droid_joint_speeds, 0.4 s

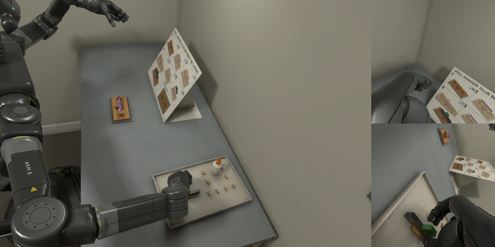R joints 79 95 -84 88 138 -52 -117, 444 -525 40, 49 -11 -87, 21 98 0, 26, tips 15 26 124, 24 68 125, 6 68 125, -10 40 66, -21 39 60. L joints 80 55 -31 120 59 -89 106, 541 227 330, 46 -64 -61, -78 -63 7, 96, tips 15 12 123, 21 -106 124, 4 -106 125, -13 -107 122, -28 -104 102. Torso joints 179. Base. Camera 151 -847 818, 44 55 -71, 84 -54 9

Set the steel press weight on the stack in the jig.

[0.00, 0.00, 0.00, 0.00, 0.00, 0.00, 0.00, 0.84, 0.000, 0.013, 0.000, 0.000, -0.014, 0.000, 0.000, -0.017, 0.000, 0.000, 0.000, 0.000, 0.000, 0.000, 0.000, 0.00, 0.00, 0.00, 0.00, 0.00, 0.00, 0.00, 0.00, 0.000, 0.000, 0.000, 0.000, 0.000, 0.000, 0.000, 0.000, 0.000, 0.000, 0.000, 0.000, 0.000, 0.000, 0.000, 0.000, 0.000, 0.000, 0.000]
